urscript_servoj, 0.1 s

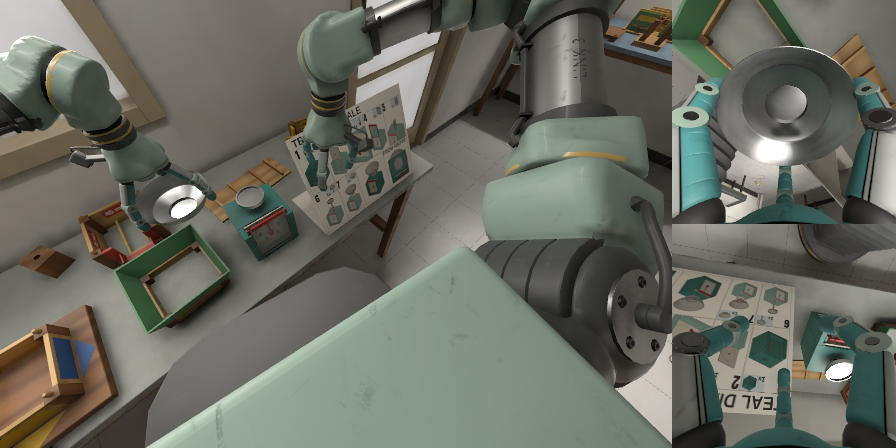R joints 122 45 -125 116 128 -81 6, 447 -232 245, 3 2 -100, 19 98 2, 87, tips 0 -52 147, 45 26 146, -44 26 147. L joints 101 23 -100 86 -110 101 34, 542 92 241, -1 -2 -100, 100 6 -1, 141, tips 0 83 145, 67 -36 147, -67 -36 147. Torso joints 392. Base. Camera 87 -37 633, 47 -28 -84, -51 -86 0
servoj([2.1297, 0.7775, -2.1862, 2.0264, 2.2324, -1.4212, 0.1088]) # right
rq_move(98) # right
set_thumb([0.000, -0.052, 0.147]) # right
set_index([0.045, 0.026, 0.146]) # right
set_middle([-0.044, 0.026, 0.147]) # right
servoj([1.7635, 0.3960, -1.7412, 1.5042, -1.9197, 1.7695, 0.5949]) # left
rq_move(2) # left
set_thumb([0.000, 0.083, 0.145]) # left
set_index([0.067, -0.036, 0.147]) # left
set_middle([-0.067, -0.036, 0.147]) # left
set_torso([0.392])
set_base([0.000, 0.000, 0.0000])

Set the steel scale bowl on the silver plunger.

servoj([2.1505, 0.8023, -2.2057, 2.0046, 2.2809, -1.4662, 0.0902]) # right
set_middle([-0.044, 0.026, 0.146]) # right
servoj([1.7504, 0.2160, -1.7269, 1.3926, -1.9154, 1.7724, 0.6197]) # left
rq_move(29) # left
set_thumb([0.000, 0.071, 0.149]) # left
set_index([0.058, -0.028, 0.150]) # left
set_middle([-0.058, -0.029, 0.150]) # left
set_base([0.000, 0.000, 0.0001])
